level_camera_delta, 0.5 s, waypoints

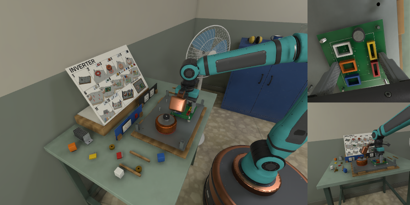R 163 505 656, 0 100 0, 88 0 -48, 74. Base. Camera 1385, -1 58 82, 100 1 0

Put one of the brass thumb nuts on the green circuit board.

R493464489500500500499 B500500500
